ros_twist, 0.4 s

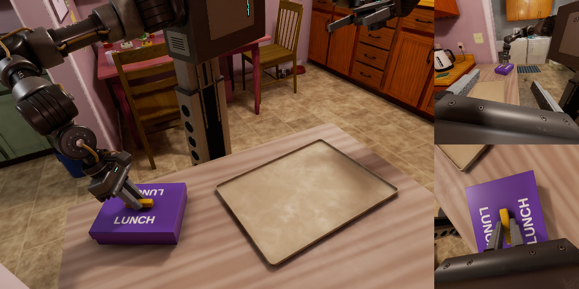R 330 -570 74, 29 26 -92, 68 -73 0, 15. L 492 82 349, -29 -95 -12, -90 32 -29, 110. Camera 833 -685 562, -63 49 -60, 67 73 -12

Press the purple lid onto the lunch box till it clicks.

right_twist: {linear: {x: 0.000, y: -0.002, z: 0.000}, angular: {x: 0.00, y: -0.01, z: 0.00}}
right_gripper: {position: 0.037}
left_twist: {linear: {x: 0.000, y: 0.000, z: 0.000}, angular: {x: 0.00, y: 0.00, z: 0.00}}
left_gripper: {position: 0.110}
